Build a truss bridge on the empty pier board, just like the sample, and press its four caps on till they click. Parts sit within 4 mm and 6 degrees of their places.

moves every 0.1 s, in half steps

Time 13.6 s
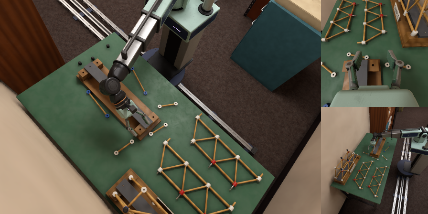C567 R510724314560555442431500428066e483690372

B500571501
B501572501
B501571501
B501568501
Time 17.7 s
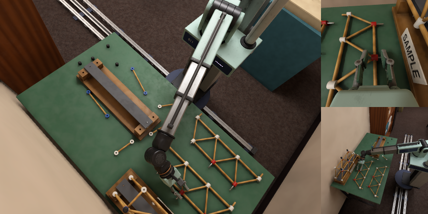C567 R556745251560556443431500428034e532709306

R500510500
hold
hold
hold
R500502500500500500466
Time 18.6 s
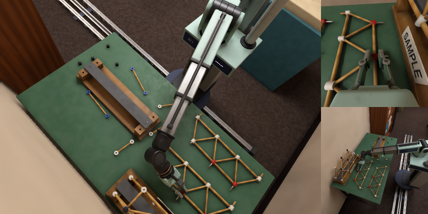C567 R556746251560556442431500428019e532710306

hold
R500490500
R498472501
R498442505
R494414511
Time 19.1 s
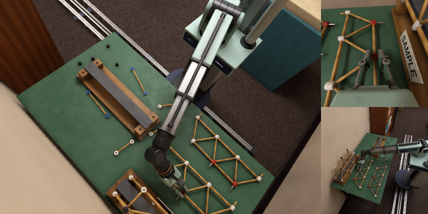C567 R556741251559556443431500428019e532707306

R487396524498500501500
R479386541497500503500
R469390561494500505500
R458400581492500506500
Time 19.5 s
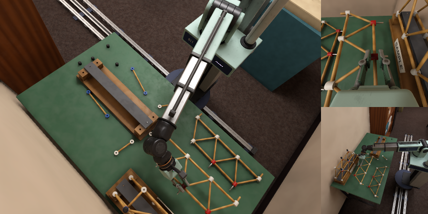C567 R552723258558557441431497428019e531691312

R448420597489500510500
R441438606486500513500
R437452613484500514500
R437462617483500516500
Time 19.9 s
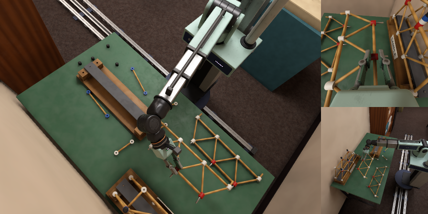C567 R544714273555556438431488429019e526682330

R436468620482500517500
R436474620481500520500
R435478621477500522500
R435480621475500523500
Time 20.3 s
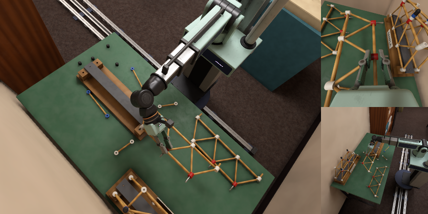C567 R532709295548554431434470431019e521679351

R435482621474500525500
R435484621472500526500
R435486621471500529500
R433486621470500529500
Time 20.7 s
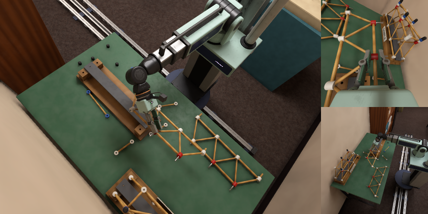C567 R521706315540548422440450438019e517679373

R433486621467500533500
R433488621465500534500
R433488621464500536500
R435488622462500537500
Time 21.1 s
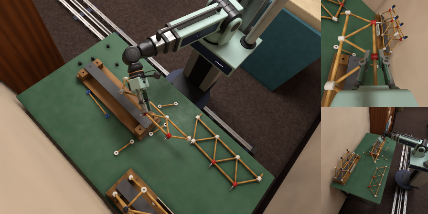C567 R510704334532539414452428450019e513681394

R435488622460500538500
R433488621459500541500
R433488621456500542500
R433486621455500545500
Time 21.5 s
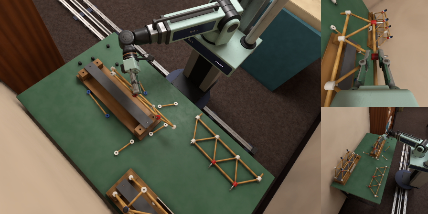C567 R499702354525524406471410469019e509686414

R437486617454500543500
R441486606458500542500
R450492592461500536500
R458498572470500529500
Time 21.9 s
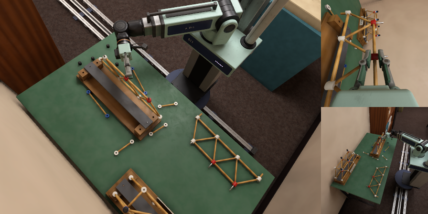C567 R490700371521507402492401492019e503692430

R471504551477500522500
R481508531486500513500
R490508516
hold
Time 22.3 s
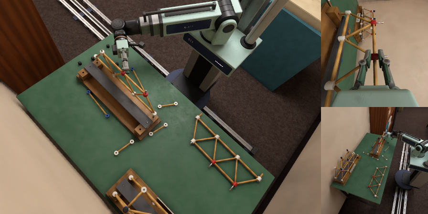C567 R487701377521500402500400500019e499697436

R499504503
hold
hold
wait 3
R499502498498500501500
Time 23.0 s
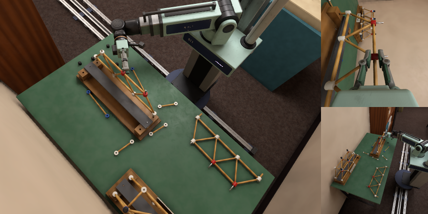C567 R487702377521500402500400500019e499697436

R499506498
R499510498
R497510499
R500508500
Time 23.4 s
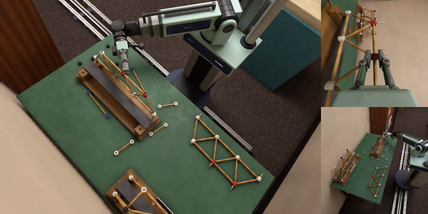C567 R486703377521500402500400500019e499699436

R500508500
R500508500
R500508500
R500508500
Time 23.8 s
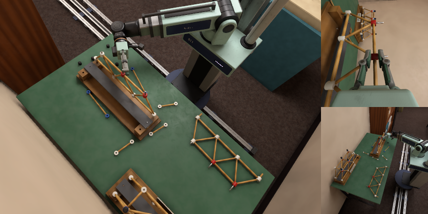C567 R486704377521500402500400500019e499700436

R500508500
R500510500
R500512500
R500514500
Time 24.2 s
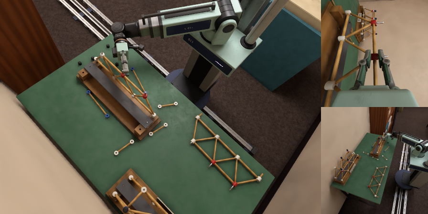C567 R486706377521500402500400500019e499701436

R500514500
R500514500
R500514500
R500514500
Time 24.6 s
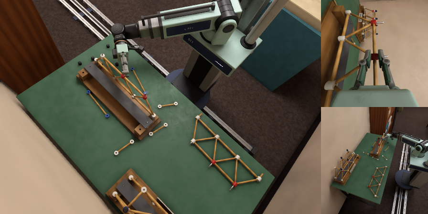C567 R486708377521500402500400500019e499703436

R500514500
R500512500
R500508500
hold
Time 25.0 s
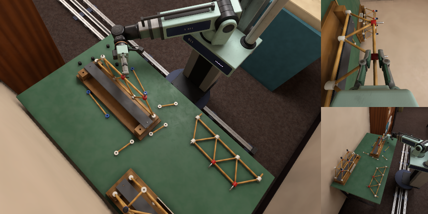C567 R486710377521499402500400501019e498705436

hold
R500502500500500500515
hold
hold
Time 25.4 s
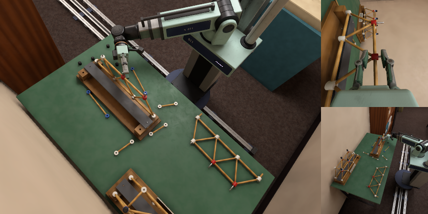C567 R486710377521499402500400501035e498705436

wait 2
R505500506
R513500514
R524496524
R532492531
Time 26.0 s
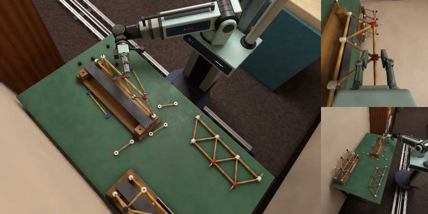C567 R488710378521499402500400501035e500705437

R528478527502500499500
R518462516
R514446496511500490500
R517434479523502478500
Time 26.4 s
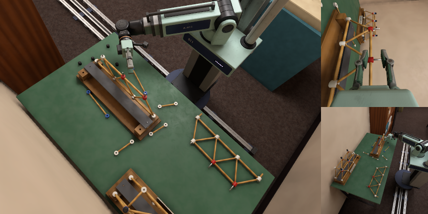C567 R492705382521501402499400499035e504700440

R526438461540504464500
R531452448551504452500
R533466447554506451500
R531474453547506454500
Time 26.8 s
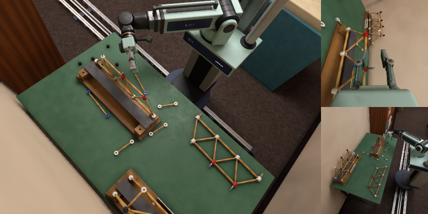C567 R496697374522521405476406474035e508684433

R522482468533504467500
hold
R504496494507502492500
R501498497
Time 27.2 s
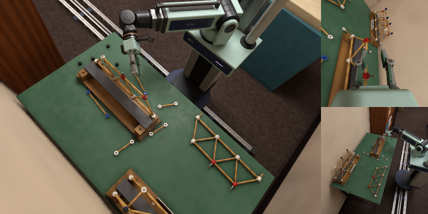C567 R499694370523531408463415462035e510677429

hold
hold
R500500500
B501506500
